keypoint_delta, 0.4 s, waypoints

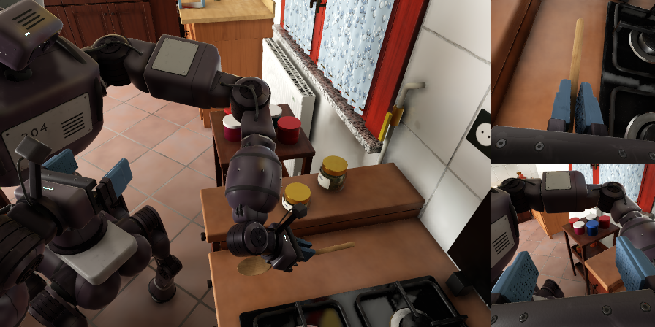R -240 346 391, 28 7 96, 96 -4 -28, 94. L 141 667 454, 80 57 21, 26 0 -97, 10. Camera 776, 0 65 76, 100 0 0

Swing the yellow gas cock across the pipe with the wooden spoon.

R500500500 L502493507498499510503499491
